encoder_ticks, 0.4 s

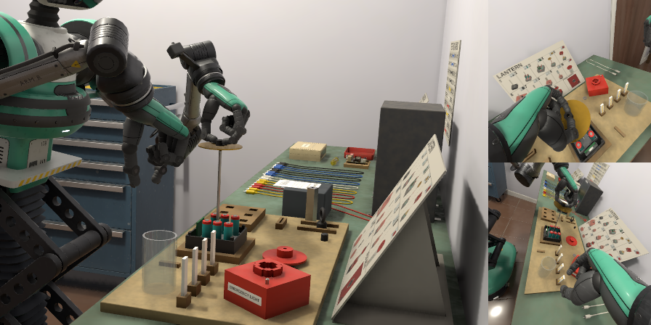R joints 42 72 -15 93 110 -93 -43, 448 -366 235, -15 8 -98, 48 88 0, 13, tips 15 27 124, 15 67 126, 7 43 74, -10 40 66, -22 39 59. L joints 53 14 -40 118 35 -94 49, 471 -50 233, -5 -33 -94, -96 28 -5, 5, tips 18 -32 106, 18 -60 108, 6 -45 62, -10 -42 56, -22 -42 51. Torso joints 223. Base. Camera 800 -1215 438, -23 95 -19, 97 24 4
2531,2868,1881,3111,3297,993,1563,13,15,27,124,15,67,126,7,43,74,-10,40,66,-22,39,59,2649,2213,1597,3392,2443,973,2606,5,18,-32,106,18,-60,108,6,-45,62,-10,-42,56,-22,-42,51,223,0,0,2048

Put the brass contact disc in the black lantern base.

2530,2869,1881,3111,3297,994,1562,13,15,28,124,15,66,126,7,43,74,-10,40,66,-21,39,59,2574,2245,1567,3392,2399,1054,2594,0,19,-38,103,19,-53,105,6,-45,62,-10,-42,56,-22,-42,51,223,0,0,2048
